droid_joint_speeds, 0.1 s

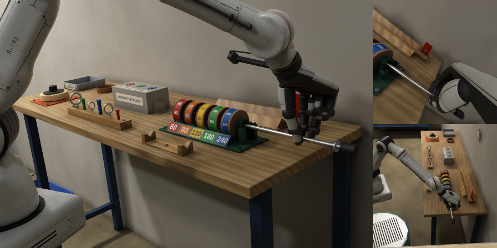R joints 53 28 92 27 38 -70, 537 -490 57, 0 -2 -100, 94 -34 0, 6, tips 21 54 176, 34 81 177, 9 81 178, -14 60 80, -31 59 72. Torso joints 465. Base. Camera -441 -742 417, 83 48 -30, 47 -88 -9

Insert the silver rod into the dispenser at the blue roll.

[-0.18, -0.14, 0.23, 0.03, -0.19, 0.19, 1.00, 0.000, 0.000, 0.000, 0.000, 0.000, 0.000, 0.000, 0.000, 0.000, 0.000, 0.000, 0.000, 0.000, 0.000, 0.000, 0.000, 0.000, 0.000, 0.00]
